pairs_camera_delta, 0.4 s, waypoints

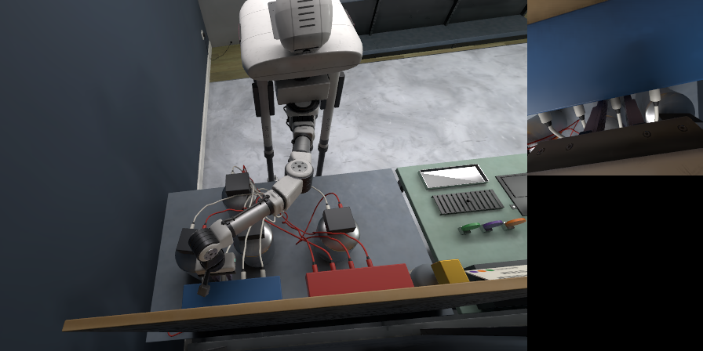R -129 329 797, 10 68 73, -99 11 3, 30. Base. Camera 1910, -9 -53 -84

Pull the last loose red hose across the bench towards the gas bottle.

position x=-1 y=-11 z=-7 rotation rx=-0.1 ry=+0.0 rz=+0.1 grip=-3 | base forward=+0 left=+0 turn_left=+0.0
